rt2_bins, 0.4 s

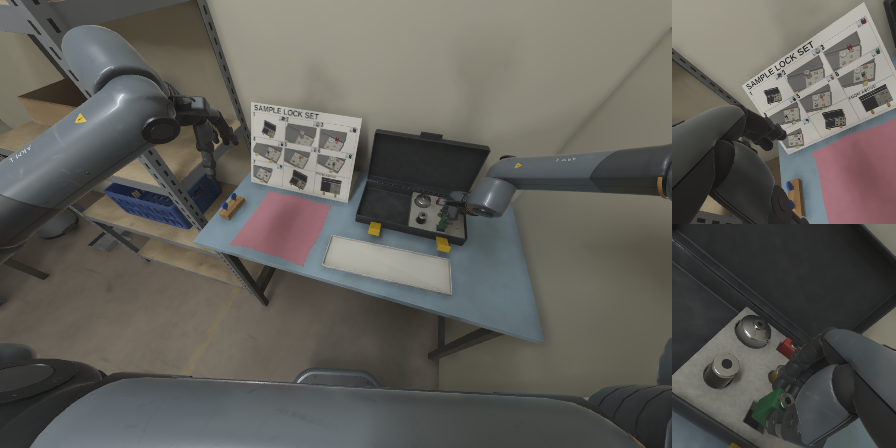R 595 -335 87, 0 1 -100, 97 -25 -1, 19, tips 17 29 123, 25 65 124, 6 64 124, -13 42 57. L 540 276 345, 0 0 -100, -100 0 0, 96, tips 17 13 122, 29 -106 123, 6 -107 125, -18 -107 121. Base. Camera 125 3 644, 61 3 -79, 4 -100 0

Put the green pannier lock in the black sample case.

0 127 128 121 123 126 130 243 128 128 128 128 128 128 128 128 128 128 128 128 128 128 128 128 128 128 0 128 128 128 128 128 128 128 128 128 128 128 128 128 128 128
